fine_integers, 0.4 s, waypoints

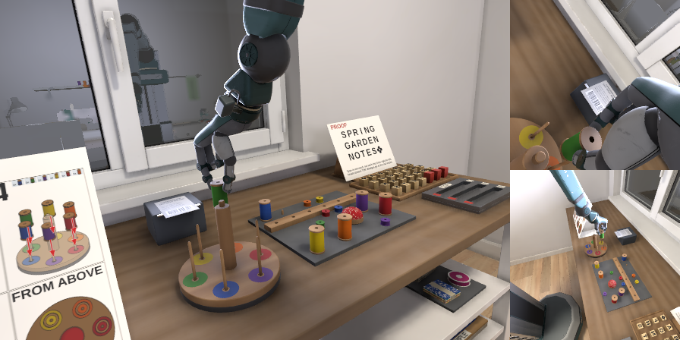R 601 262 162, 0 0 -100, 91 42 0, 14, tips 15 27 124, 15 66 125, 6 45 63. Base. Camera 97 427 323, 87 -42 -26, -45 -89 -9
60052,26150,16229,16960,26403,8,1388,1527,2685,12431,1483,6642,12497,612,4503,6318,0,0,0

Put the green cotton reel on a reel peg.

55339,33843,17678,14975,27572,-26,0,1599,3679,12219,1610,5744,12279,612,4513,6303,2,0,1
